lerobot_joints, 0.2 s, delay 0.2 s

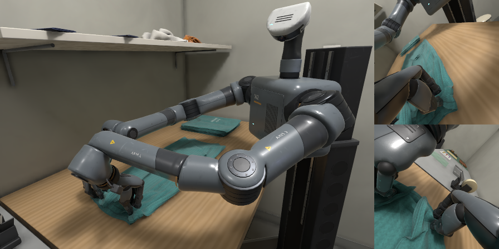R joints 69 23 -59 61 71 -53 -3, 717 32 820, 0 0 -100, 64 76 0, 2, tips 16 33 124, 24 51 125, 6 53 125, -13 48 122. L joints 62 34 -43 64 100 -102 -91, 597 125 821, 0 0 -100, 64 76 0, 3, tips 15 -31 124, 24 -50 125, 6 -51 125, -13 -49 121. Torso joints 552. Base. Camera 499 672 1251, -13 -94 -31, -99 14 -3
{"right_j1.pos": 69.3, "right_j2.pos": 22.8, "right_j3.pos": -59.0, "right_j4.pos": 60.8, "right_j5.pos": 71.3, "right_j6.pos": -53.3, "right_j7.pos": -3.5, "right_grip.pos": 2, "right_thumb_x.pos": 15.9, "right_thumb_y.pos": 33.5, "right_thumb_z.pos": 123.9, "right_index_x.pos": 23.8, "right_index_y.pos": 51.4, "right_index_z.pos": 125.2, "right_middle_x.pos": 5.6, "right_middle_y.pos": 52.9, "right_middle_z.pos": 125.1, "right_ring_x.pos": -12.6, "right_ring_y.pos": 47.9, "right_ring_z.pos": 121.6, "left_j1.pos": 61.5, "left_j2.pos": 34.0, "left_j3.pos": -42.9, "left_j4.pos": 64.2, "left_j5.pos": 100.1, "left_j6.pos": -101.6, "left_j7.pos": -91.1, "left_grip.pos": 3, "left_thumb_x.pos": 15.3, "left_thumb_y.pos": -31.3, "left_thumb_z.pos": 123.5, "left_index_x.pos": 23.8, "left_index_y.pos": -50.4, "left_index_z.pos": 124.9, "left_middle_x.pos": 5.6, "left_middle_y.pos": -50.9, "left_middle_z.pos": 125.0, "left_ring_x.pos": -12.7, "left_ring_y.pos": -48.9, "left_ring_z.pos": 121.2, "t1.pos": 552.4, "forward.pos": 0.0, "left.pos": 0.0, "turn_left.pos": 0.0}

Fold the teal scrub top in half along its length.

{"right_j1.pos": 69.5, "right_j2.pos": 22.7, "right_j3.pos": -58.9, "right_j4.pos": 60.5, "right_j5.pos": 71.5, "right_j6.pos": -53.7, "right_j7.pos": -3.7, "right_grip.pos": 0, "right_thumb_x.pos": 22.9, "right_thumb_y.pos": 76.5, "right_thumb_z.pos": 101.9, "right_index_x.pos": 21.9, "right_index_y.pos": 26.0, "right_index_z.pos": 112.2, "right_middle_x.pos": 5.6, "right_middle_y.pos": 38.9, "right_middle_z.pos": 117.8, "right_ring_x.pos": -12.1, "right_ring_y.pos": 47.3, "right_ring_z.pos": 121.4, "left_j1.pos": 61.6, "left_j2.pos": 34.0, "left_j3.pos": -42.8, "left_j4.pos": 64.1, "left_j5.pos": 100.2, "left_j6.pos": -101.8, "left_j7.pos": -91.0, "left_grip.pos": 0, "left_thumb_x.pos": 22.3, "left_thumb_y.pos": -73.1, "left_thumb_z.pos": 103.3, "left_index_x.pos": 21.8, "left_index_y.pos": -24.9, "left_index_z.pos": 111.3, "left_middle_x.pos": 5.6, "left_middle_y.pos": -35.9, "left_middle_z.pos": 116.9, "left_ring_x.pos": -12.1, "left_ring_y.pos": -47.3, "left_ring_z.pos": 120.5, "t1.pos": 552.3, "forward.pos": 0.0, "left.pos": 0.0, "turn_left.pos": 0.0}
